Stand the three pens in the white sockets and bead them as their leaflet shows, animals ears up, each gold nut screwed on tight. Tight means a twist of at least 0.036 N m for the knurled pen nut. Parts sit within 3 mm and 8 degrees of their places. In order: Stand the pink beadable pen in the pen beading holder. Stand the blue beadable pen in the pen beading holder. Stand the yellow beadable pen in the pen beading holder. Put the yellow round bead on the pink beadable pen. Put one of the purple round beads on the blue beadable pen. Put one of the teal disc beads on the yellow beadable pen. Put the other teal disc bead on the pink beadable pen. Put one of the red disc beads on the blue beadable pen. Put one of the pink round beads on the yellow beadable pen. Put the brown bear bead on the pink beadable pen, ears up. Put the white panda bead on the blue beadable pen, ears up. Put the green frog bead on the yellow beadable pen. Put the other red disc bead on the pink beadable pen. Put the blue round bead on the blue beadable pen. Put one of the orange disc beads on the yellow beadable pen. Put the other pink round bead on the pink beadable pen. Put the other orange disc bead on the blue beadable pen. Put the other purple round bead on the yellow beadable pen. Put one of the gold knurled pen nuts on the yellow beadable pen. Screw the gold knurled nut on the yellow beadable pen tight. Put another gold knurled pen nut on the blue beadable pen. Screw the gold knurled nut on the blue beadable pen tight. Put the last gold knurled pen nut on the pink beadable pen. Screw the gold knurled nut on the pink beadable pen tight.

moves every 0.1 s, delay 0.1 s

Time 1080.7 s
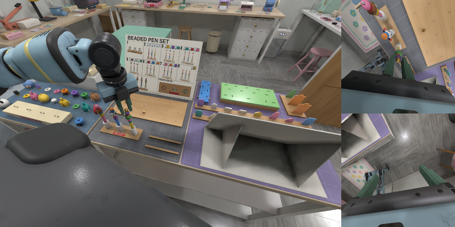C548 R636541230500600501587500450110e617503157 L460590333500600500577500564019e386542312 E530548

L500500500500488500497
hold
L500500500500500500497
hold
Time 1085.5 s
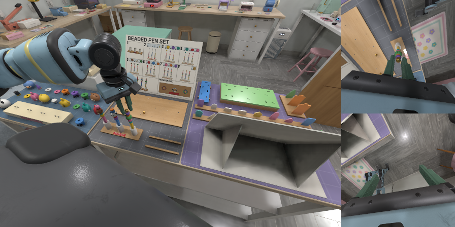C548 R636542230500600501587500450110e617503157 L460590334500600500431500428019e386542312 E530548

L500500500501443500500
L500500500501442500500
L500500500500442501500e501497501
L500500500500442501500
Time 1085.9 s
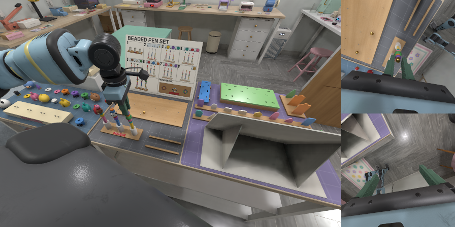C548 R636542230500600501587500450110e617503157 L460590334500600500509500400019e386543312 E530548

L500499500501442500500
L500500500501442500500
L500500500500442500500
L500500500500443500500
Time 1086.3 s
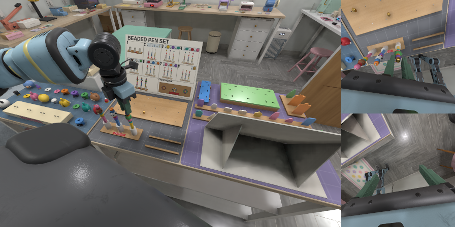C548 R636541230500600501587500450110e617503157 L460590334500600500581500441019e386542312 E530548

L500500500500443501500e499497500
L500500500500442501500
L500500500501442500500
L500500500501442500500
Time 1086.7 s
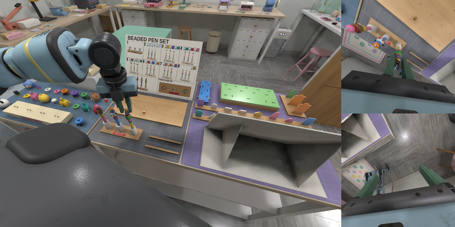C548 R636541230500600501587500450110e617503157 L460590334500600500597500523019e386542312 E530548

L500500500500444500496
L500500500500462500500
L500500500500484500496
L500500500500497500496
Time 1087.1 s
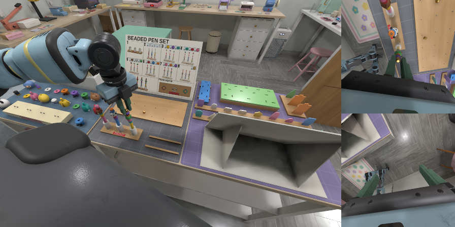C548 R636541230500600501587500450110e617503157 L460590333500600500563500577014e386542312 E530548

hold
L500500500500500500497
hold
hold
L500500500500502500500
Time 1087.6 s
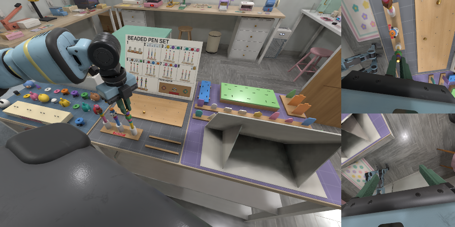C548 R636541230500600501587500450110e617503157 L460590333500600500562500578011e386542312 E530548

L500500500500520500500e500497500
L500500500500542500500
L500500500500554500500
L500501500499557500500
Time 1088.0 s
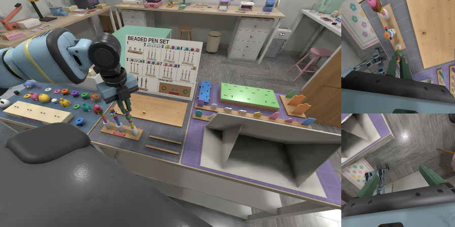C548 R636542230500600501587500450110e617503157 L460590334500600500583500556011e386542312 E530548

L500500500499558500500
L500500500499558499500e500498500
L500500500500558499500
L500500500500558499500
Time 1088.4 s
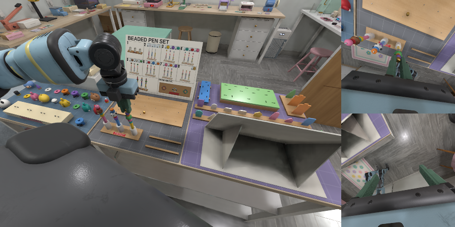C548 R636542230500600501587500450110e617503157 L460590334500600500597500475011e386542312 E530548

L500501500500558500500
L500501500499558500500
L500501500499558500500e499498500
L500501500499558499500
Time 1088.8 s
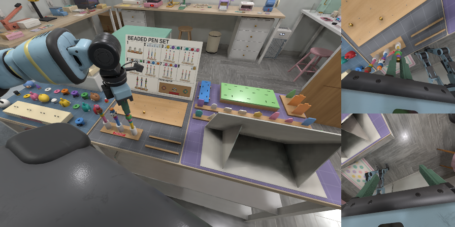C548 R636541230500600501587500450110e617503157 L460590334500600500544500410011e386543312 E530548

L500501500500558499500
L500501500500558499500
L500501500500558500500
L500501500500558500500e500498500
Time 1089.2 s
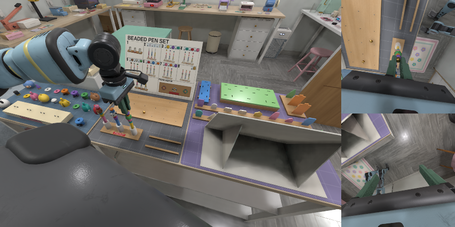C548 R636541230500600501587500450110e617503157 L460590334500600500461500408011e386542312 E530548

L500501500499558500500
L500501500499558500500
L500501500499558499500
L500500500500558499500
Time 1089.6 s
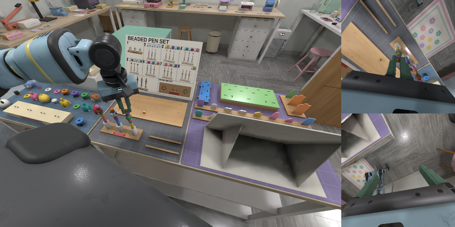C548 R636542230500600501587500450110e617503157 L460590334500600500405500470011e386543312 E530548

L500500500500558499500
L500500500500556500500e499497500
L500500500499539500500
hold
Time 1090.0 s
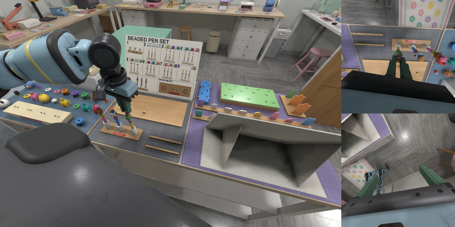C548 R636542230500600501587500450110e617503157 L460590334500600500414500551011e386542312 E530548

L500500500500503500500
hold
L500500500500501500500
L500500500500511500500
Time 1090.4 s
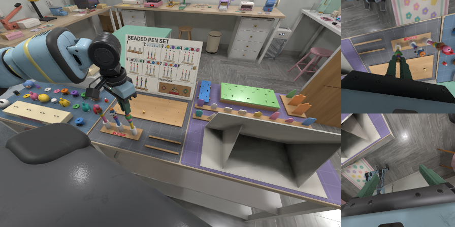C548 R636541230500600501587500450110e617503157 L460589333500600500423500563011e386542312 E530548

L500500500500523499500
L500500500500520499500
L500500500500509500500
hold
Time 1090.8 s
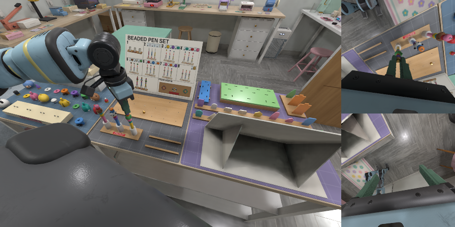C548 R636541230500600501587500450110e617503157 L460589333500600500440500580011e386542312 E530548

hold
hold
L500500500500500500507
hold
hold
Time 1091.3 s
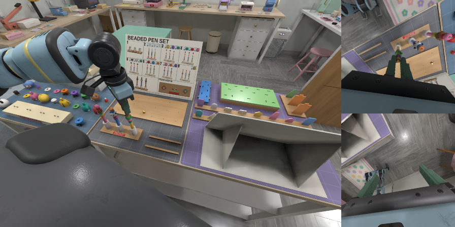C548 R636541230500600501587500450110e617503157 L460589333500600500440500580018e386542312 E530548

hold
L500500500500494500500
L500500500500477500500
L500500500500463500500
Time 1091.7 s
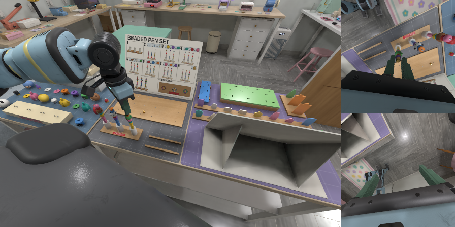C548 R636541230500600501587500450110e617503157 L460589333500600500434500575018e386542312 E530548

L500500500500457501500
L500500500501457501500
L500500500501457500500e499497499
L500500500500463500496
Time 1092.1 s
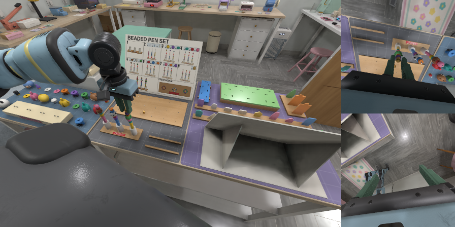C548 R636541230500600501587500450110e617503157 L460590333500600500403500523018e386543312 E530548

L500499500500480500500
L500501500500494500496
L500500500500499500496
L500500500500500500497
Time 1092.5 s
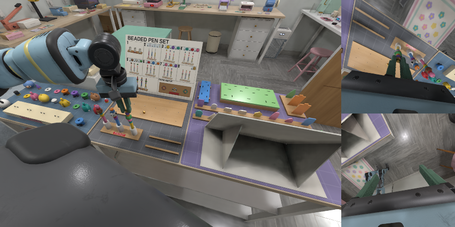C548 R636542230500600501587500450110e617503157 L460590334500600500400500496012e386542312 E530548

hold
L500500500500508500497
L500500500500526500500
L500501500500540500500
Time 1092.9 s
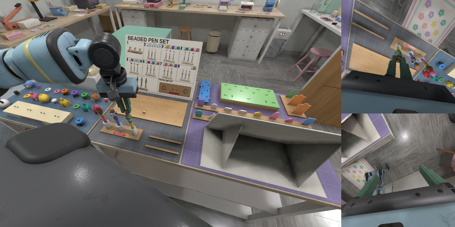C548 R636542230500600501587500450110e617503157 L460590334500600500400500505011e386542312 E530548

L500501500499546500500
L500501500499540500500
L500501500500522500500
L500501500500507500500
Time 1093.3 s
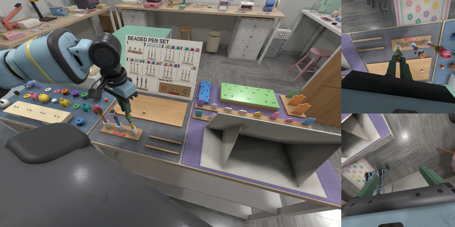C548 R636542230500600501587500450110e617503157 L460590334500600500420500560012e386543312 E530548

hold
hold
L500501500500513500500
L500501500500525499500e499497499
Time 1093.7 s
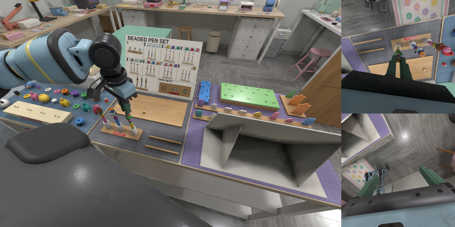C548 R636542230500600501587500450110e617503157 L460590334500600500422500563011e386543312 E530548

L500501500500519500500
L500501500500507500500
L500500500500501500508
hold
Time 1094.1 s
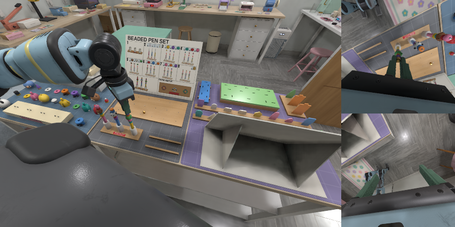C548 R636542230500600501587500450110e617503157 L460590334500600500438500579012e386542312 E530548

hold
hold
hold
L500500500500501500512
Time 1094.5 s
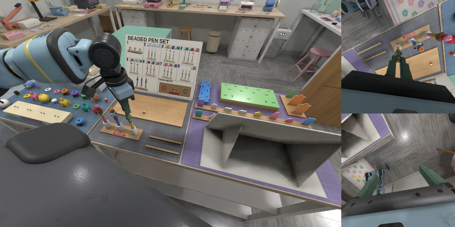C548 R636542230500600501587500450110e617503157 L460590334500600500438500578012e386542312 E530548

hold
L500500500500500500500
hold
L503499502
L509497507
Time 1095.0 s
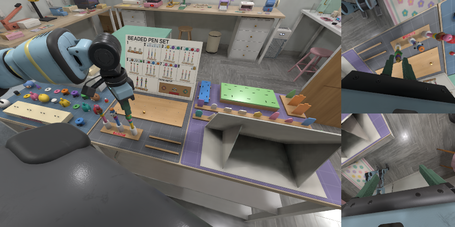C548 R636542230500600501587500450110e617503157 L460590334500600500438500579024e386542312 E530548

L513497512500495500500
L514499514500486500500
L510503514500474500497
L505508513500462500500
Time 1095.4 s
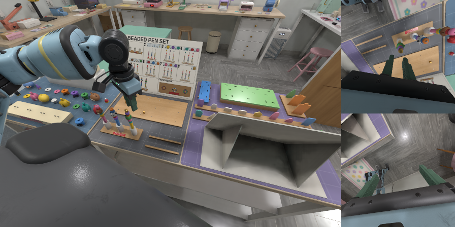C548 R636542230500600501587500450110e617503157 L465589339500600500428500569024e391543316 E530548

L501512513501453500500
L500514513501448501500e503502502
L500514514501446501500e503502502
L500514514501446500500e503502502
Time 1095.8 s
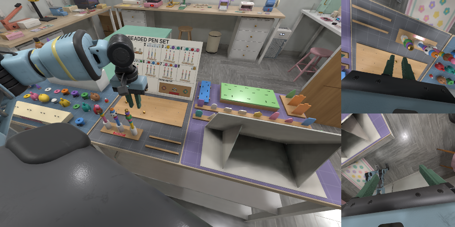C548 R636542230500600501587500450110e617503157 L466594344500600500400500506021e393544318 E530548

L499515513501446500500
L499514513500446501500
L500514513500446500500
L500515513501446500500
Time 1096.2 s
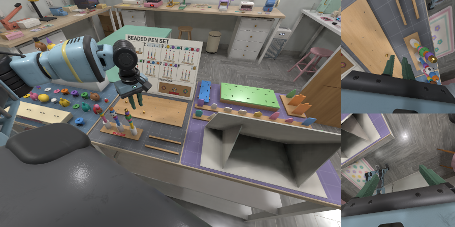C548 R636541230500600501587500450110e617503157 L466600350500600500426500432021e395546318 E530548

L499515514501446501500e504504502
L500516515500446501500e506503503
L501521518500450500500e508506504
L502530521501458500500e512511506
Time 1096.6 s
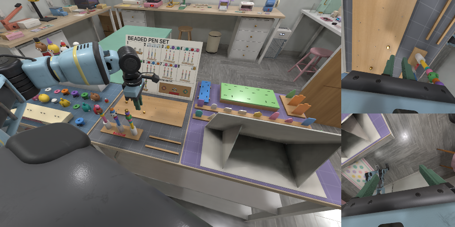C548 R636542230500600501587500450110e617503157 L466607357500600500497500400021e397548320 E530548

L502531520501471501500
L502522515500486500500
L502513509500496500500
L501506504
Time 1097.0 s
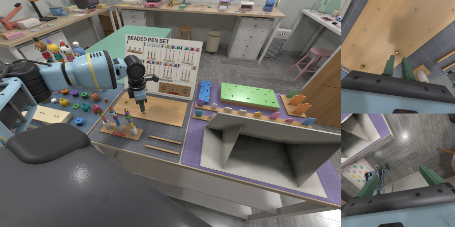C548 R636541230500600501587500450110e617503157 L466618364500600499532499405021e402552322 E530548

L500503501501500500500
hold
L500500500
hold
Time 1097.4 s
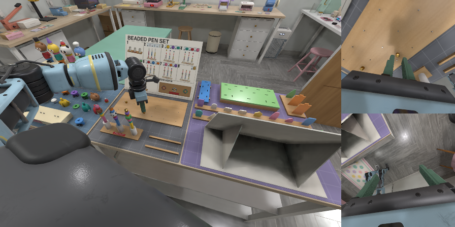C548 R636541230500600501587500450110e617503157 L467619364500600500533500405021e402553322 E530548

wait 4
L500504501
L500508501
L500512501
L500512501
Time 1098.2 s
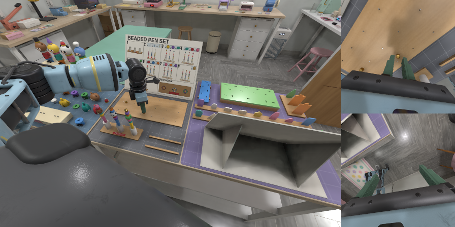C548 R636541230500600501587500450110e617503157 L467621365500600500532500405021e403554322 E530548

L500511500
L500508500500500500497
L501505500
L501502500500500500497
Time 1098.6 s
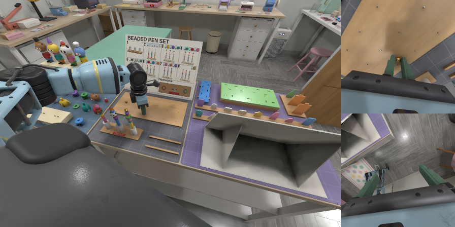C548 R636541230500600501587500450110e617503157 L467626365500600500532500405018e404555322 E530548

hold
L500500500500500500497
hold
L500500500500500500497
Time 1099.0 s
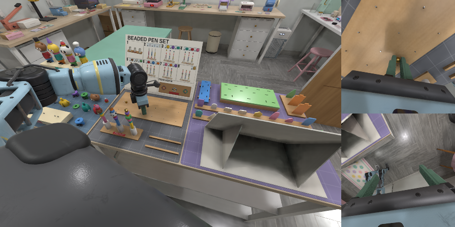C548 R636541230500600501587500450110e617503157 L467626365500600500532500405012e404556322 E530548

hold
L500498499
L500492500
L499484500500498500500
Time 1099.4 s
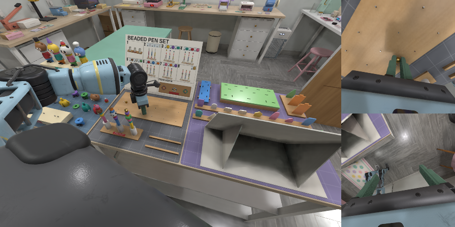C548 R636541230500600501587500450110e617503157 L467625365500600500532500405012e404556322 E530548

L498475499500494500500
L498469497500487500500
L495471495500477500500e491487497
L493475493500468500500e490488496
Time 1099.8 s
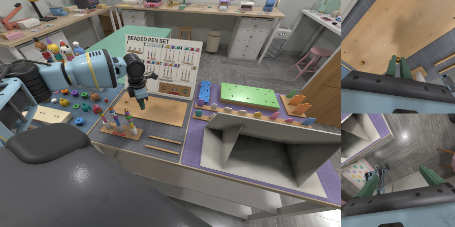C548 R636541230500600501587500450110e617503157 L466614364500600500546500411012e402552322 E530548

L491479490500458500500e489491495
L490481488500451500500
L489481487500448500500
L489481487500447501500
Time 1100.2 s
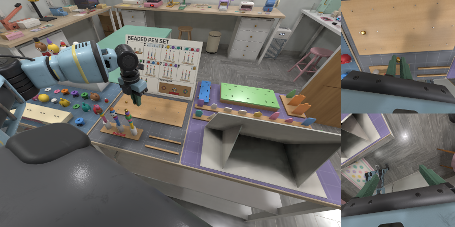C548 R636542230500600501587500450110e617503157 L462605360500600501590500456012e396548319 E530548

L489481488500447501500
L489481488500447500500e486492491
L489481487500446500500e487492491
L489482487500446500500e489492492
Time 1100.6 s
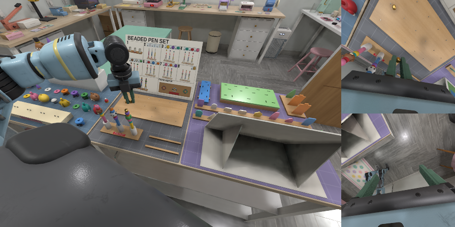C548 R636542230500600501587500450110e617503157 L457597354500600500594500533012e391546316 E530548

L489482488500447501500
L489482488500448501500
L488483486500452500500
L486486484500458500500
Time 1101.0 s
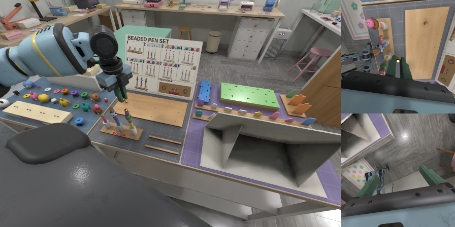C548 R636541230500600501587500450110e617503157 L452589349500600500544500590012e386543312 E530548

L484490482500469500500
L482495480500479500500
L484498482500488500500
L488500486499495500500
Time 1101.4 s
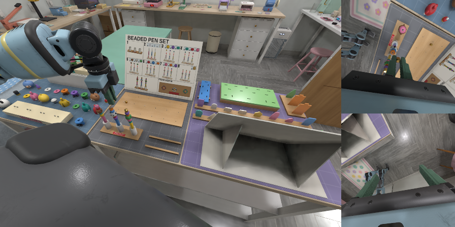C548 R636541230500600501587500450110e617503157 L445585341500600501504499600012e378542305 E530548

L493500492
L497500497
hold
hold
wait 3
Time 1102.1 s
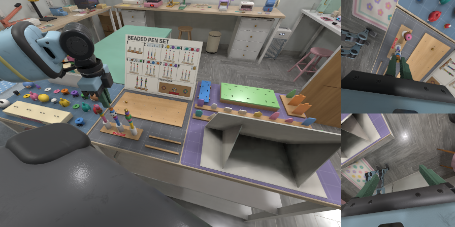C548 R636541230500600501587500450110e617503157 L443585338500600500502500600012e375541301 E530548

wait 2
L502502500
L503504499
L502505499
L501505500
L500505500
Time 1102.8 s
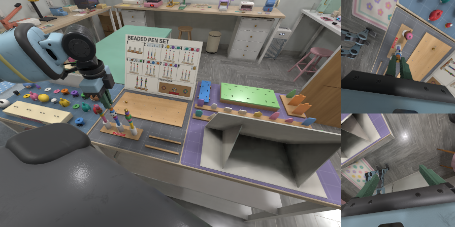C548 R636541230500600501587500450110e617503157 L443587337500600500502500600012e375541302 E530548

L500504500
L500503500
L500503500500503500500
L500502500500523500500
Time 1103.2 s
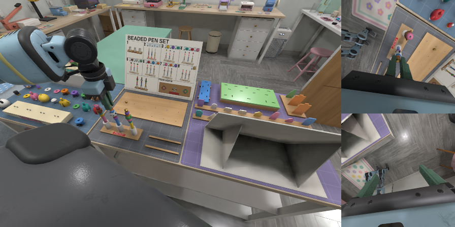C548 R636541230500600501587500450110e617503157 L444589338500600500502500600012e375542302 E530548

L500501500500545500500
L500501500500556499500
L500501500499558499500
L500501500499558500500
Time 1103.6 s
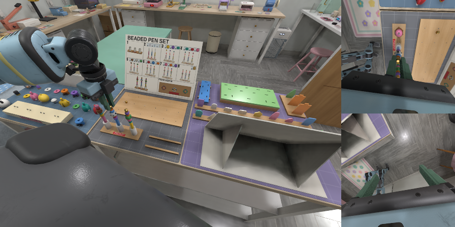C548 R636541230500600501587500450110e617503157 L444589338500600500554500584012e375542302 E530548

L501501500500558500500
L501501500500558499500e499497501
L500501500499558499500
L500501500499557500500
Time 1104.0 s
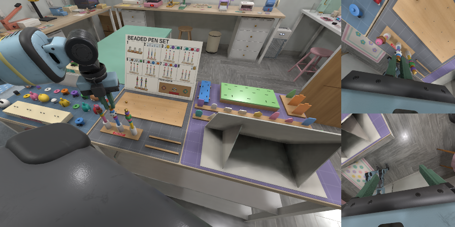C548 R636541230500600501587500450110e617503157 L444589338500600500599500514012e375542302 E530548

L500501500500557500500
L501501500500558499500
L500501500499558499500
L500501500499558500500
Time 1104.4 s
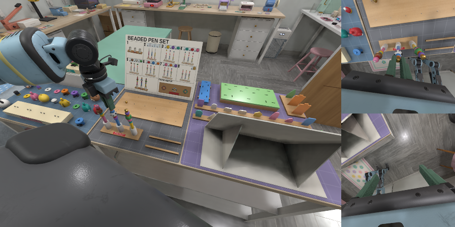C548 R636542230500600501587500450110e617503157 L444589338500600500576500435012e375542302 E530548

L501501500500558500500
L501501499500558499500
L500501499499558499500
L500501500499558500500
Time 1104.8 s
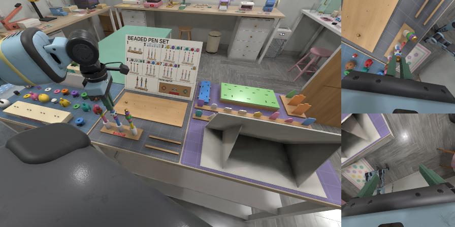C548 R636542230500600501587500450110e617503157 L444589338500600500500500400012e376542302 E530548

L500501500500558500500e499497501
L500501500500557499500
L499501500500557499500
L499501500499558499500
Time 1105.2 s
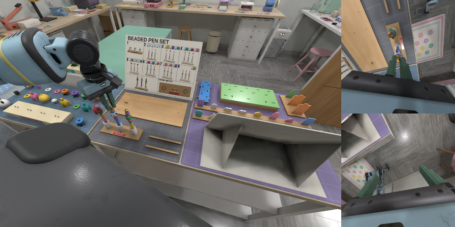C548 R636542230500600501587500450110e617503157 L444590338500600500425500434012e376542302 E530548

L500501500499558500500
L500501500500558500500
L500501500500558499500
L499501500499556499500
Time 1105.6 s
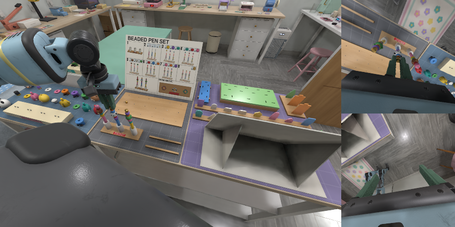C548 R636542230500600501587500450110e617503157 L444590338500600500401500514012e376542302 E530548

L500501500499538499500
L500501500500516500500
hold
L500501500500500500500
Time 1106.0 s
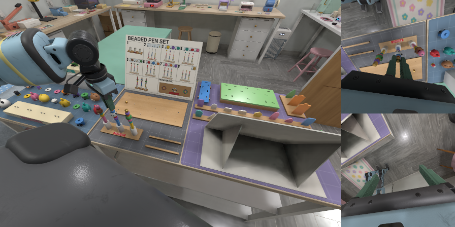C548 R636542230500600501587500450110e617503157 L444590338500600500423500564012e376543302 E530548

hold
L500501500500499500507
hold
hold
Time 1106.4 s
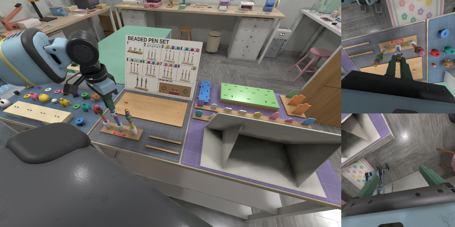C548 R636542230500600501587500450110e617503157 L444590338500600500424500564019e376543302 E530548

hold
L500499500500498500500
L500499500500481500500
L500500501500459500500
